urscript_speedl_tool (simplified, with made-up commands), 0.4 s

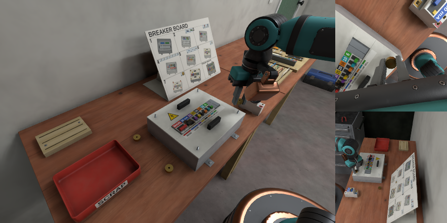R 262 348 468, -1 100 0, 100 1 8, 22. Base. Camera 460, 2 66 75, 100 -3 0

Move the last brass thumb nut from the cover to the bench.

speedl(in_tool([0.101, -0.016, 0.032, -0.01, -0.01, 1.81]), a=5)
rq_move(255)
set_base([0.000, 0.000, 0.000])
